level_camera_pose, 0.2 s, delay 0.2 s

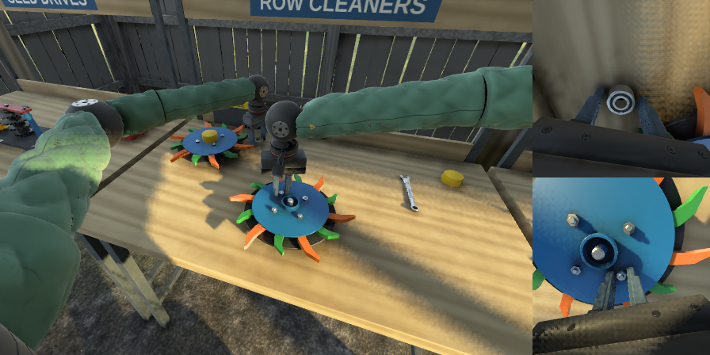R 42 451 498, 0 100 0, -100 0 -5, 19. L -34 500 854, 0 100 0, -65 0 -76, 54. Base. Camera 518, 0 63 78, 100 0 0
R510613374500600500400500495019 L491625464500600500435500424054 B500500500

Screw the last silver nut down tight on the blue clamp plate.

R510613374500600500442500419019
